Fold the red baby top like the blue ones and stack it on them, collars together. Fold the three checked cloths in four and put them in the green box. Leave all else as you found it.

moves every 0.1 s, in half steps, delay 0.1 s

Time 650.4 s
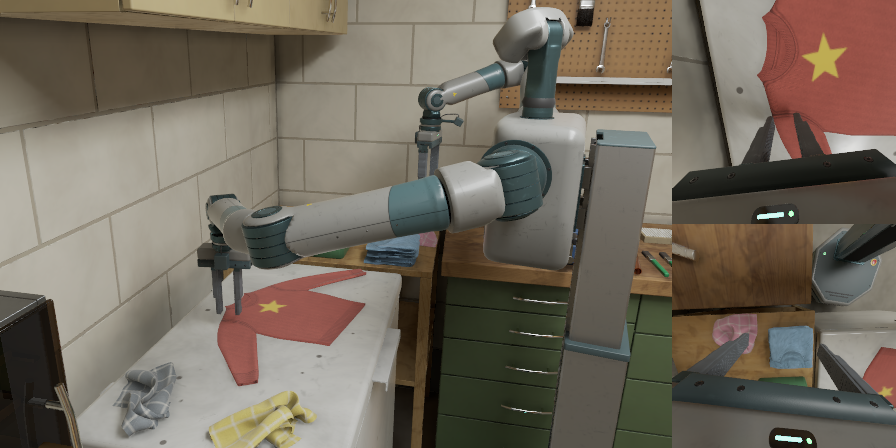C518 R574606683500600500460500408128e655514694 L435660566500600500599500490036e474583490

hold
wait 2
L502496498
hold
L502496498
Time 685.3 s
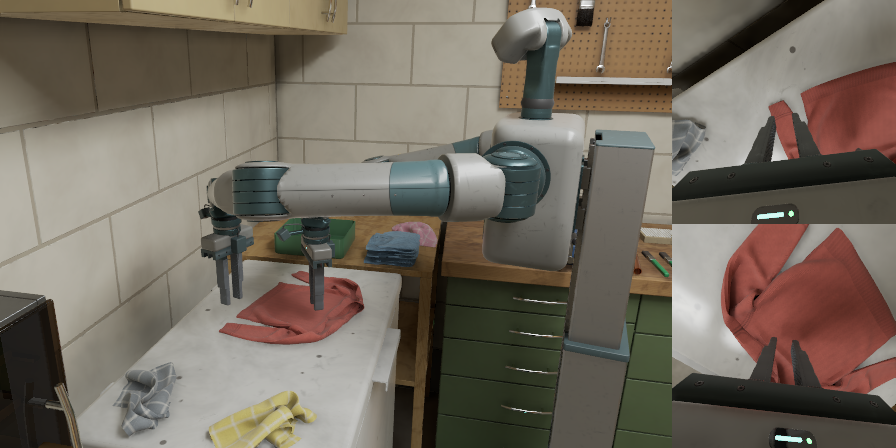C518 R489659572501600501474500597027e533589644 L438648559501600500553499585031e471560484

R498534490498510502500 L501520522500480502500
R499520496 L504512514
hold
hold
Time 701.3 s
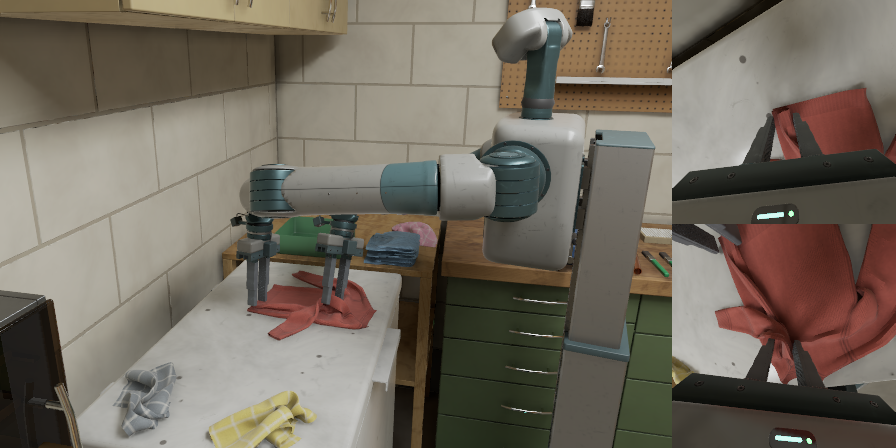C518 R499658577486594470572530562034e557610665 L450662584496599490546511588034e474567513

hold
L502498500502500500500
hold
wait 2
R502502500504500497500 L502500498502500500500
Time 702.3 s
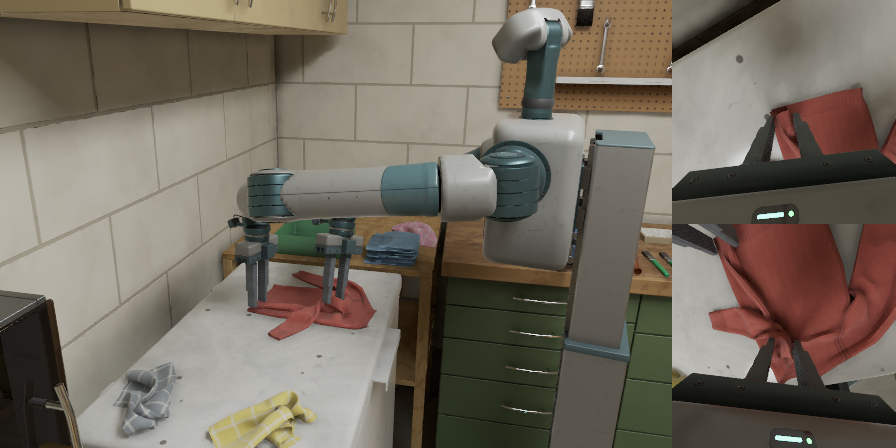C518 R500659578490597477573523564034e554607664 L450663584498600496546505588034e473569509

R514510514521500491500 L508504511508500497500
R520506523519500493500 L513502528
R525502532517500493500 L519502542
R529502540517500493500 L522502551
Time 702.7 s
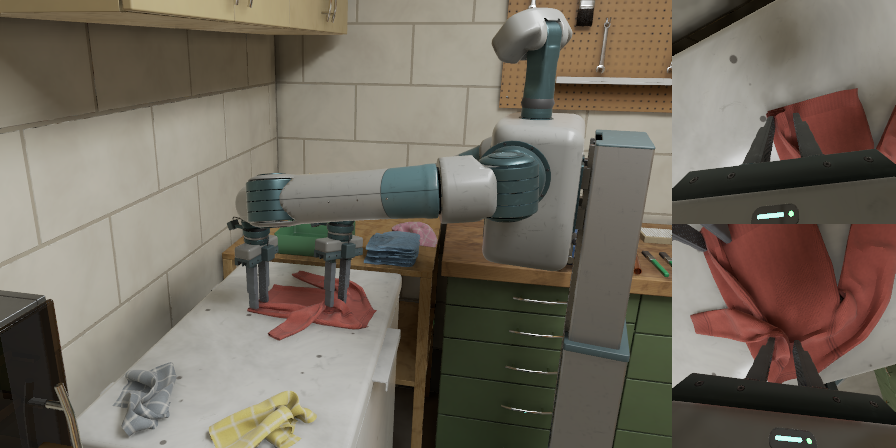C518 R502661581495599488574512566034e550605660 L451664587500600500547500589034e473570507

R529502544517500493500 L524500551
R525500545515500494500 L523498541
R519492546513500494500 L518492525
R513476546 L513474508
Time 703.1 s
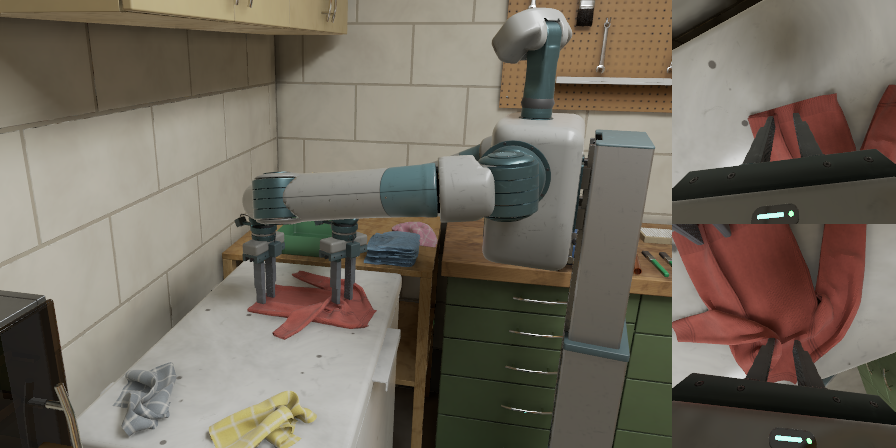C518 R506661588499600497574503567034e550603662 L455664595500600500546500589034e474571515

R509458545 L512456498
R508448549502498500500 L510446488502502500500e493464483
R506446552500496500500 L511448480
R501454559500492500500 L511456464500506500500
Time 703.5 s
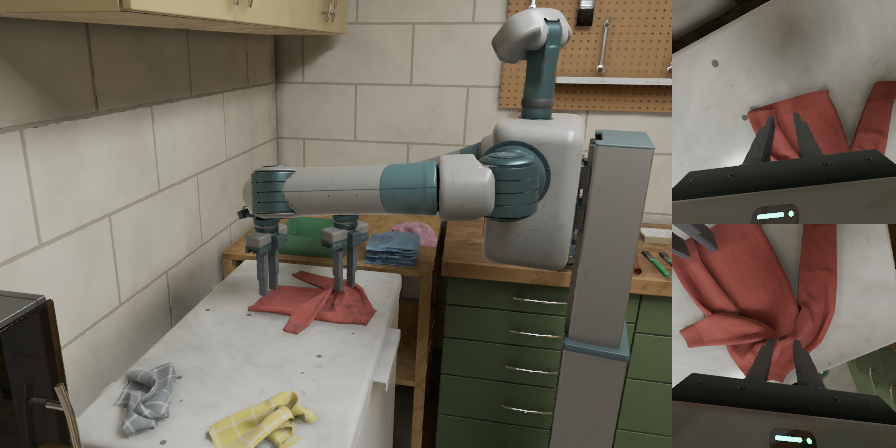C518 R508655596500600500574500568034e552599667 L456658594500600500547500588034e474568514

R494462564500486498497 L512468446500510500497
R485468571502482498497 L510476422500512500500
R479472574502482500500 L509482401500514500500
R474474577500482500500 L509484389500514498500
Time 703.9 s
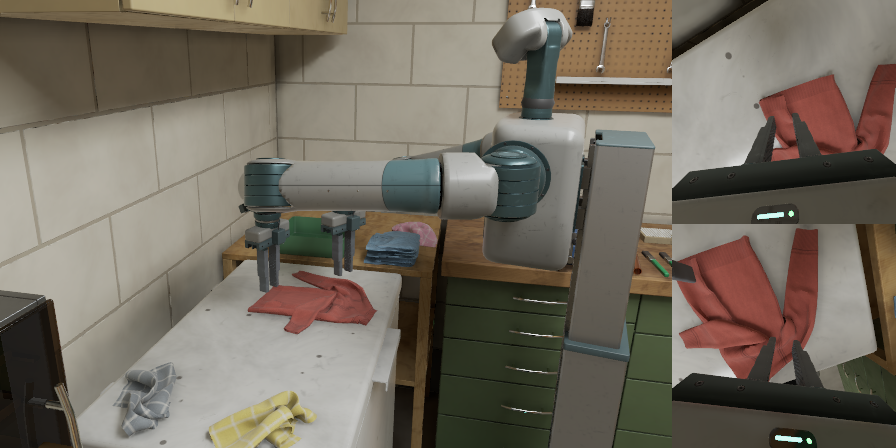C518 R506649608500600500568500573031e555593674 L458652585499600500552500586031e472563505

R472476577500482500500 L510484385500514498500
R470482578500482500500 L513488393500512498500
R472488577500482500500e520472527 L517492402498512500500
R471492575500484502500 L519498418498510500500
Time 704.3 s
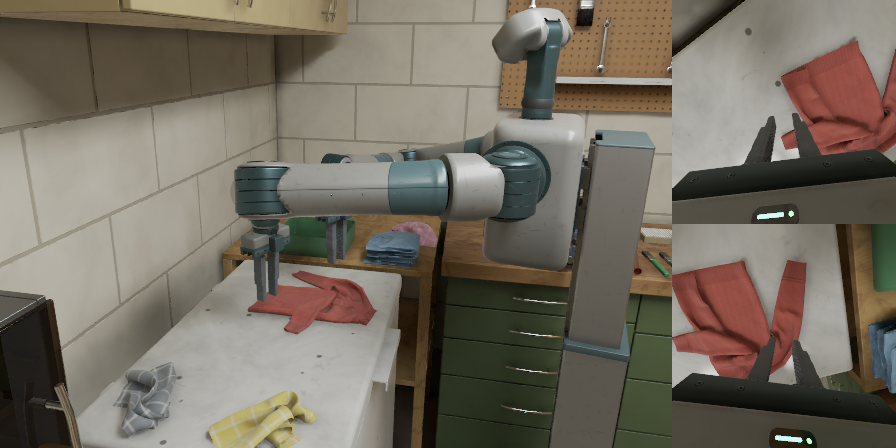C518 R501645621501600500560500580031e560588680 L459650566500600501558499581031e471560486

R473494573500486502500 L522504434498510498500
R476498569500488502500 L526514445500508498500
R476498567502490500500 L529524453500506498500
R479498560502490500500 L530532461500506500500
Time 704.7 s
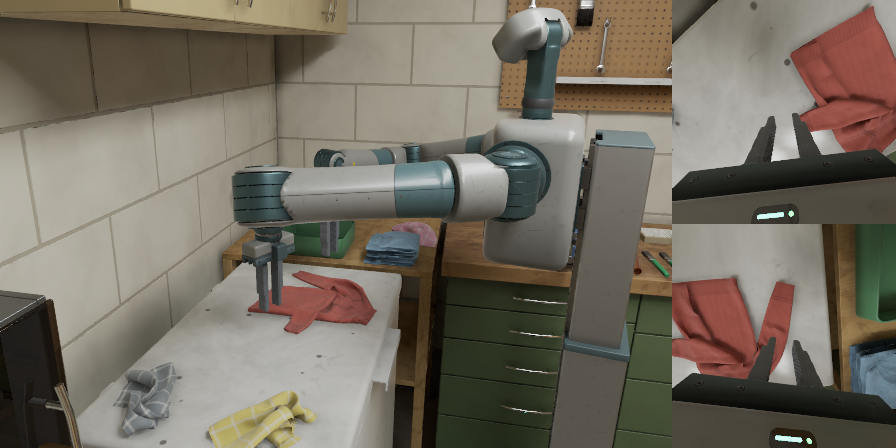C518 R496645633500600500553500585031e563585684 L463651555500600501563500578031e472560474

R480498554500492500500 L532534469
R484498543500494502500 L527532478500504500500
R489498532500496502500 L522524486
R495498519 L513514492500502500500
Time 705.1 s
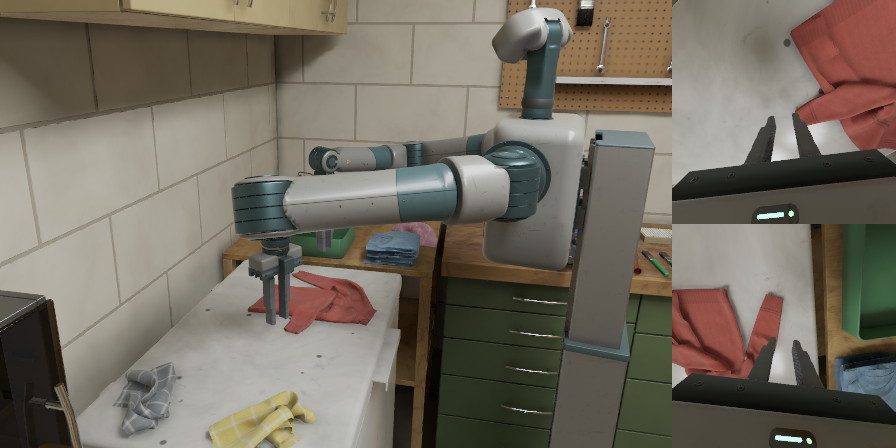C518 R493645642501600500549500587031e565583686 L467657550500600501565500576031e474563469

L507506495
R500498502
hold
hold
L511498506500496500500e497494517
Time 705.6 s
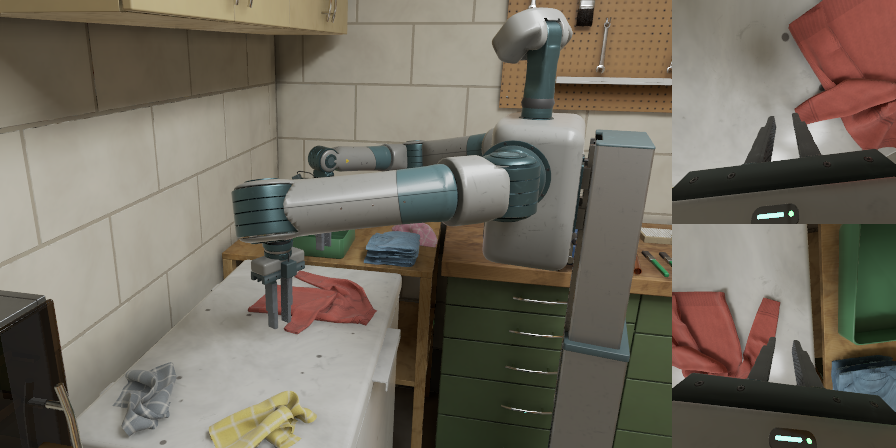C518 R492645644500600500548500588031e566583686 L468659549500600501565500576031e474564468

L520498513500490500500e496496523
L532498521498484500500
L539500526498478500500
L539504528500472500500
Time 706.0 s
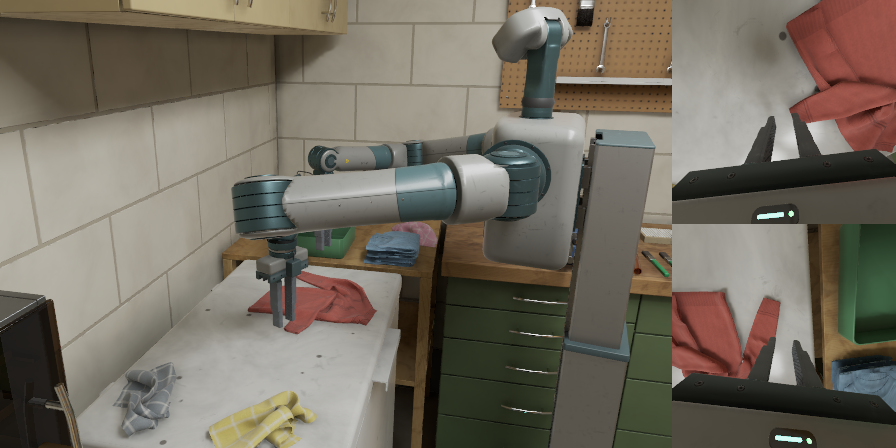C518 R492645644500600500548500588031e566583686 L471659552500600500560500580031e473563470

L535508529500470500500
L526516524500474500500
L517524520500482500500
L510528513500490500500
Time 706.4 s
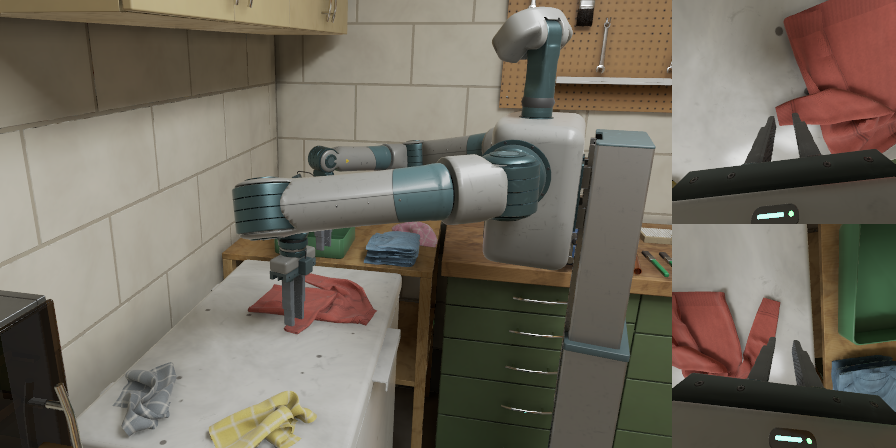C518 R492645644500600500548500587031e566583686 L477661556500600499547500588031e472565476

L505528507
L503518504500498500500
hold
hold
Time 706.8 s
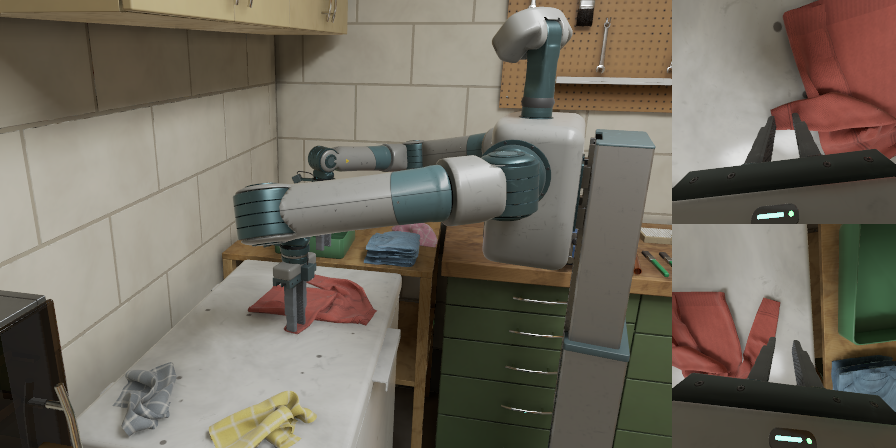C518 R492645644500600500548500588031e566583686 L477665558500600499544500590031e472569478

L504498499500500500497
L504498497500500500509
hold
hold
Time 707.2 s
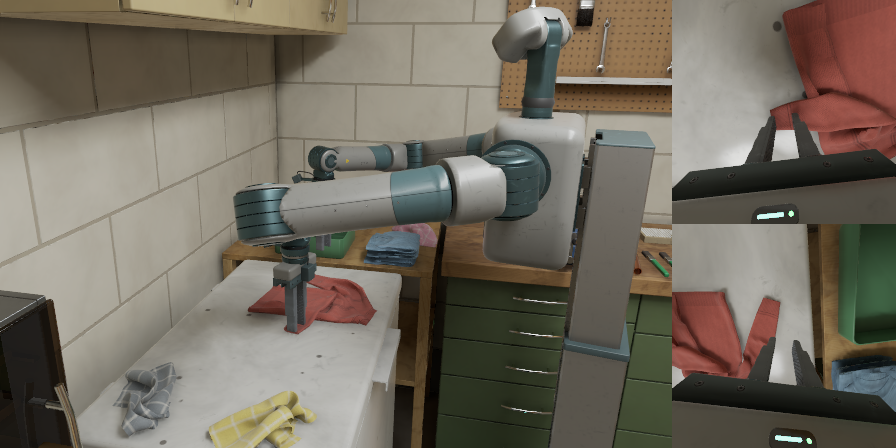C518 R492645644500600500548500588031e566583686 L478665558500600499544500590030e472569478

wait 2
L500500500
L500502500
L502504500
L502504500
L502506500
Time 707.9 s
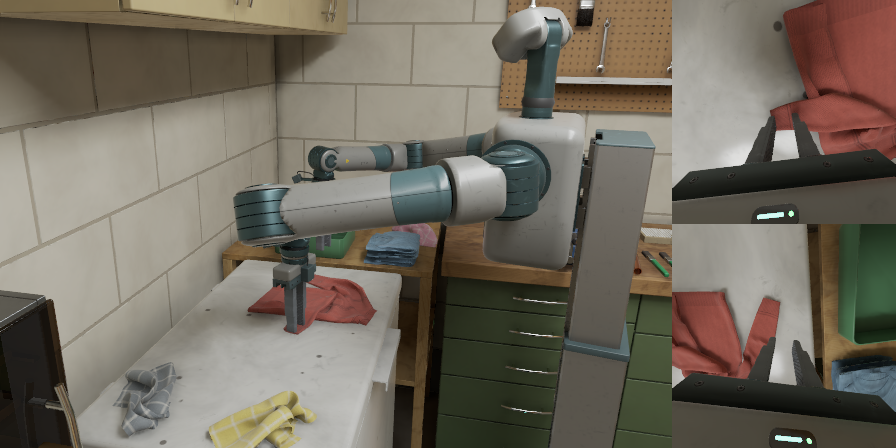C518 R492645644500600500548500587031e566583686 L477666558500600499544500590030e472569478

L502506500
L502506500
hold
L502504500500500500490
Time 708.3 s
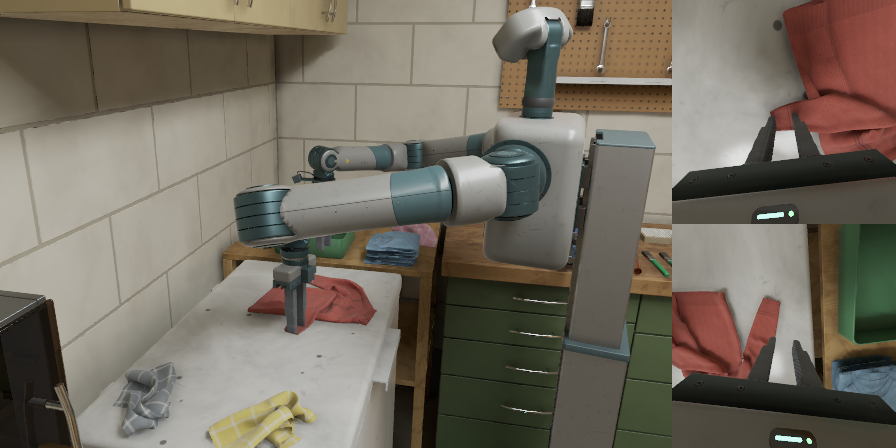C518 R492645644500600500548500588031e566583686 L477666558500600499544501590030e472570478

hold
hold
L502504498500500500497
hold
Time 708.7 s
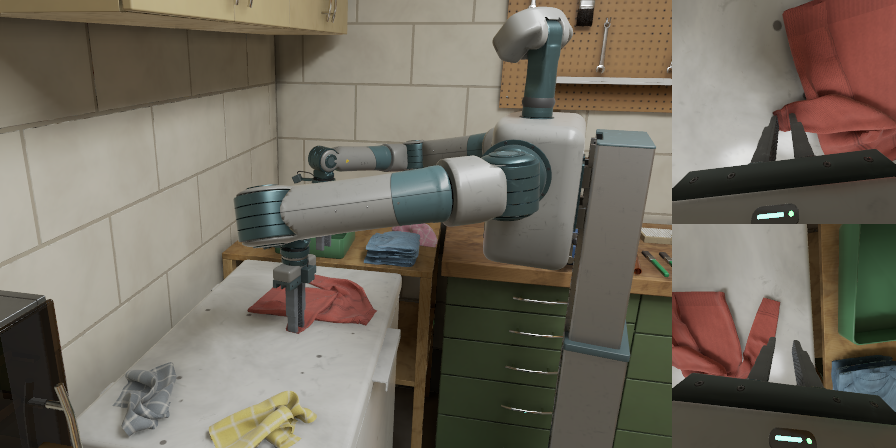C518 R492645644500600500548500588031e566583686 L477666558500600499544501590020e472570478

hold
L502502498500500500492
hold
hold
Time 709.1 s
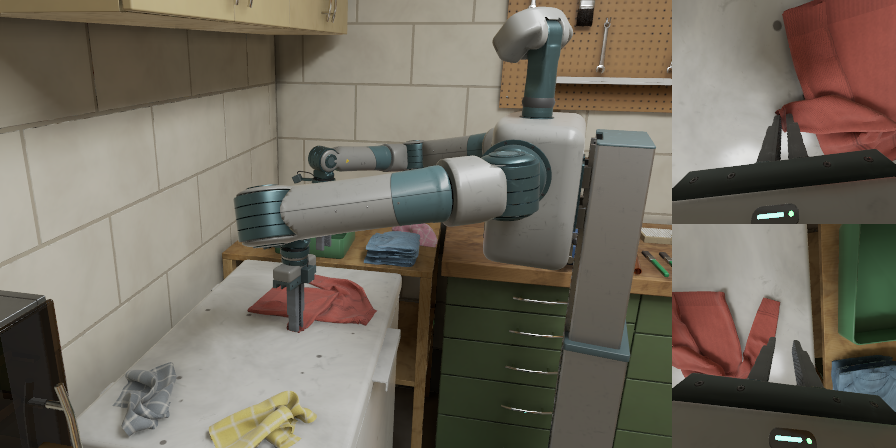C518 R492645644500600500548500587031e566583686 L477666558500600499544501590010e472570478

L504504497
L504504497500500500495
L504504497500500500495
hold
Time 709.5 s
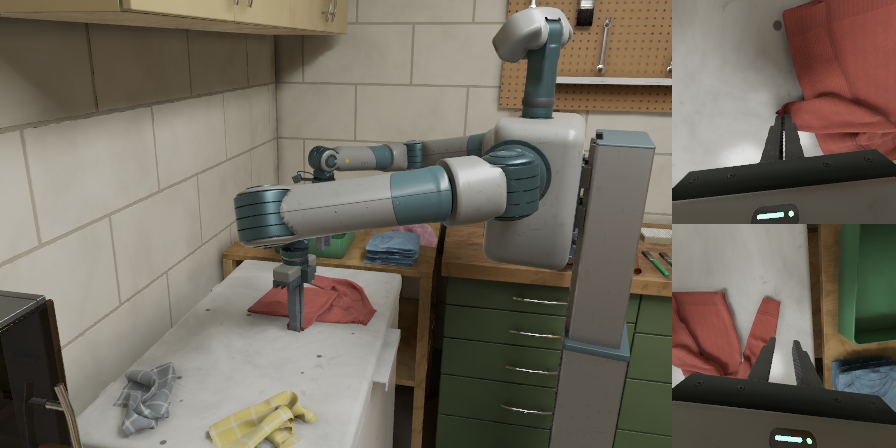C518 R492645644500600500548500588031e566583686 L477666558500600499544501590004e472570478

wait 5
L502502500
hold
L502504500
hold
hold
hold
hold
L502502498
hold
hold
L504504499
hold
hold
hold
L502502498
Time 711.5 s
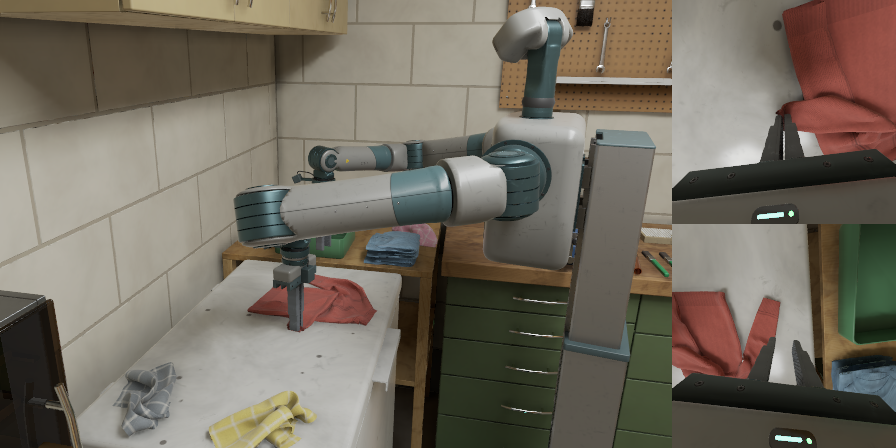C518 R492645644500600500548500588031e566583686 L477666558500600499544501590004e472570478

hold
L502504498
hold
hold
L502502498
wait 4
L502504500
hold
hold
L502502498
hold
hold
hold
L502504498
hold
hold
L502502498
hold
hold
L502504500
hold
hold
L502502498
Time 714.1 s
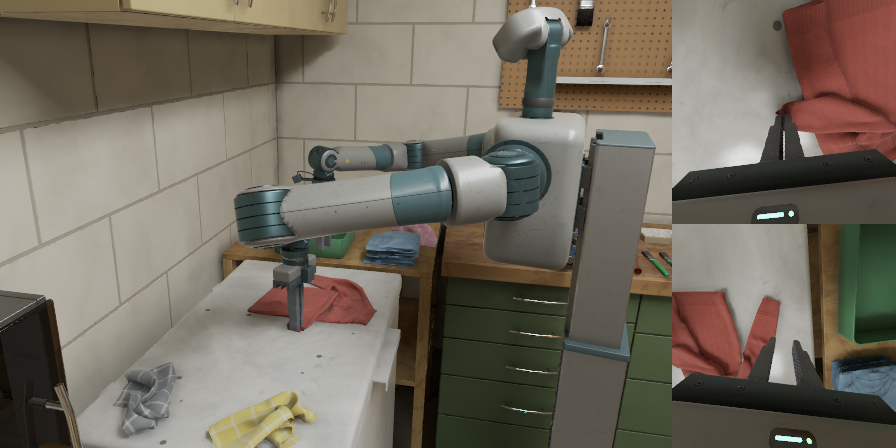C518 R492645644500600500548500588031e566583686 L477666558500600499544500590004e472570478

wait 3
L502504498
hold
hold
L502494500500496500500
L504482501500492500500
L505464505502488500500
L506450509502484500500
L506440511502480500500
